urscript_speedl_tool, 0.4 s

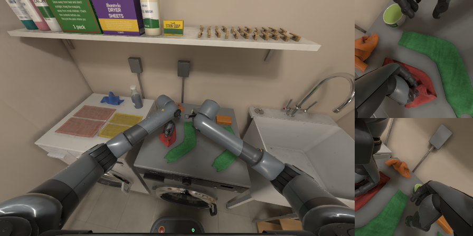R 109 519 468, -1 100 0, -2 0 100, 37, tips 16 20 123, 26 74 125, 6 74 125, -15 74 121. L -62 589 425, -27 80 -54, -36 -61 -71, 0, tips 17 -42 122, 25 -58 125, 6 -59 124, -13 -52 121. Base. Head 0 46. Camera 1477, 0 72 70, 100 0 0

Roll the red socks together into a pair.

speedl(in_tool([0.000, 0.000, 0.000, 0.00, 0.00, 0.00]), a=5) # right
rq_move(155) # right
set_thumb([0.000, 0.000, 0.000]) # right
set_index([0.000, 0.000, 0.000]) # right
set_middle([0.000, 0.000, 0.000]) # right
set_ring([0.000, 0.000, 0.000]) # right
speedl(in_tool([-0.001, -0.013, 0.004, -0.17, 0.05, -0.07]), a=5) # left
rq_move(254) # left
set_thumb([0.001, -0.003, -0.001]) # left
set_index([0.000, 0.000, 0.000]) # left
set_middle([0.000, 0.000, 0.000]) # left
set_ring([0.000, 0.000, 0.000]) # left
set_base([0.000, 0.000, 0.000])
set_head([0.00, 0.00])
